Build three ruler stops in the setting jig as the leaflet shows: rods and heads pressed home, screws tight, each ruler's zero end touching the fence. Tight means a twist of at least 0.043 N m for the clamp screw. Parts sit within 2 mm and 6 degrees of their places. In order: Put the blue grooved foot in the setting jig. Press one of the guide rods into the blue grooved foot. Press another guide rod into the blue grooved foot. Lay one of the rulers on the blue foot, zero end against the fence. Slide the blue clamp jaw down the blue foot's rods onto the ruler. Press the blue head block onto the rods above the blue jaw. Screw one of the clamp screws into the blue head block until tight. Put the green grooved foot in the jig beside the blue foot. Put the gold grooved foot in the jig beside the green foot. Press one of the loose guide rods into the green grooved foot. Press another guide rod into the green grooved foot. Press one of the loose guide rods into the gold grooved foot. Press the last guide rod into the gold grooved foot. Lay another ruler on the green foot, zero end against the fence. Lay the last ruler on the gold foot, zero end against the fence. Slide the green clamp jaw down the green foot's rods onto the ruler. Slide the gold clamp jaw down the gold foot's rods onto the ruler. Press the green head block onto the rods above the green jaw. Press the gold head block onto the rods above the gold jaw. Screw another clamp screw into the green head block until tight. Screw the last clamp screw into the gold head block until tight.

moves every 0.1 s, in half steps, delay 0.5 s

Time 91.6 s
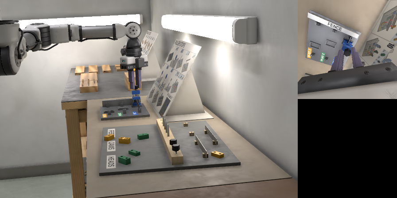C512 R479577676499600500564501577022e392519655

R500500500500502500497
hold
hold
R500500500500500500497
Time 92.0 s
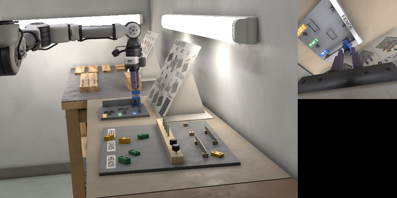C512 R479577676499600500523500597022e392518655

hold
hold
R500500500500502500500
R500500500500516500500
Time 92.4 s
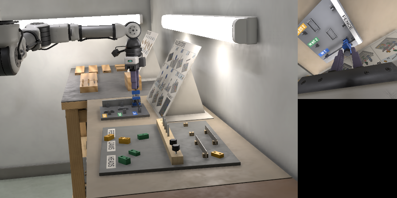C512 R479577676499600500523500597019e392518655

R500502500500536500500
R500502500500570500500
R500500500500598500500
R500500500500614500500
R500500500500618500500
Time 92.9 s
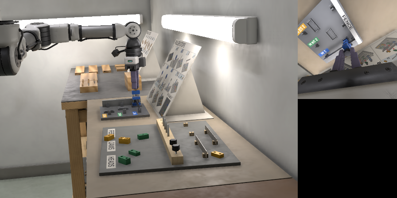C512 R479577676499600500523500597017e392518655

R500500500500620500500
R500500500500618500500
R500500500500618500500
R500500500500618500500
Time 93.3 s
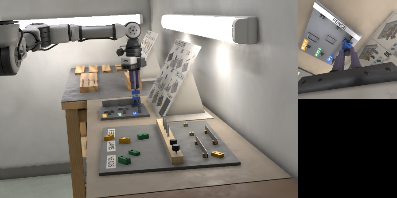C512 R479577676499600500562501579017e392519655

R500500500500618500500e502512501
R500500500500618500500
R500500500500618500500
R500500500500620500500
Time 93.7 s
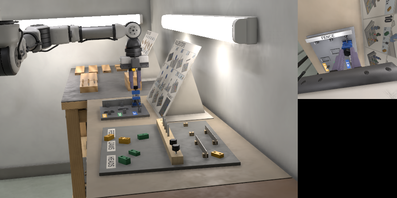C512 R479577676499600500600501508017e392520655

R500500500500620500500
R500500500500618500500
R500500500500618500500
R500500500500618500500
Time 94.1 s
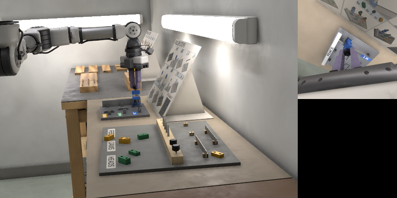C512 R479578676499600500574500433017e392522655

R500500500499618502500
R500500500499618502500
R500500500500618500500
R500500500500618500500
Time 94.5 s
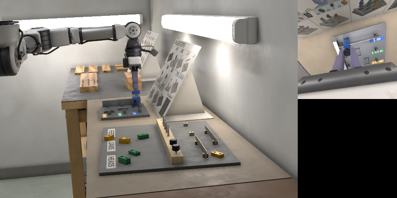C512 R479578676499600500500500400017e392523655

R500500500500618500500
R500500500500618500500
R500500500500618500500e502512501
R500500500500614500500
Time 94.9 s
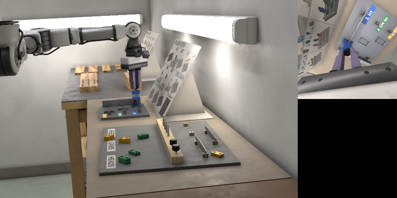C512 R479578676499600500427499432017e393523655

R500500500499590502500
R500500500500560500500
R500500500500530500500
hold
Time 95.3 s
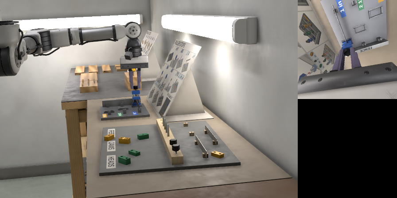C512 R479578676499600500400499507017e392524655

hold
hold
R500500500500500500505
hold
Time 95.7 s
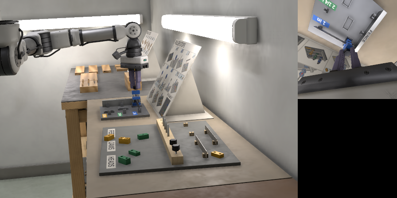C512 R479578676499600500424499565017e393525655

hold
hold
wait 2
R500500500500490500500
R500498500500474500500
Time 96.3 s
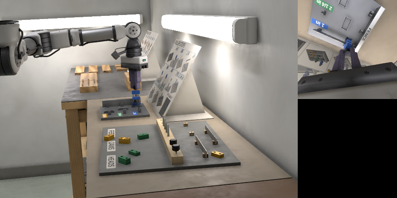C512 R479578676499600500427500568017e392525655

R500498500500448500500
R500500500500414500500
R500500500500392500500
R500500500500384500500
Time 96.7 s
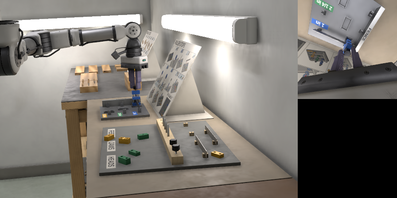C512 R479578676499600500427500568022e392525655

R500500500500382500500
R500500500500380500500
R500500500500382500500
R500500500500382500500
